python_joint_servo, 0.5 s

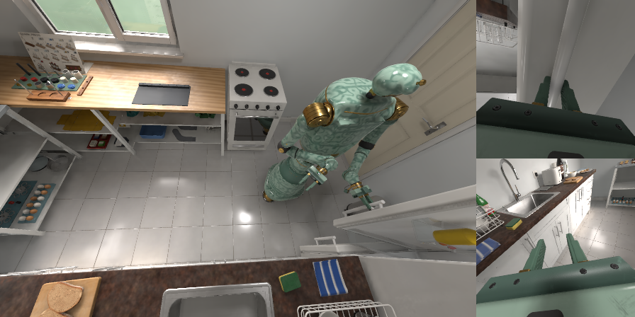R joints -5 14 -41 127 -16 -144 -51, 309 -277 224, 46 -84 -30, -87 -49 2, 42. L joints 7 18 -49 94 -59 -66 -65, 480 142 153, 99 14 -1, -14 99 0, 22. Torso joints 482. Base. Camera 538 -791 1081, -47 16 -87, 18 98 9
right.servo_j([-0.093, 0.236, -0.719, 2.212, -0.279, -2.521, -0.898])
right.gripper.move(0.042)
left.servo_j([0.129, 0.321, -0.863, 1.644, -1.038, -1.156, -1.131])
left.gripper.move(0.022)
torso.move(0.482)
base.move(0.000, 0.000, 0.000)

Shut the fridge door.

right.servo_j([-0.090, 0.233, -0.720, 2.209, -0.280, -2.522, -0.898])
left.servo_j([0.317, 0.142, -0.846, 1.345, -1.043, -1.125, -1.115])
left.gripper.move(0.000)
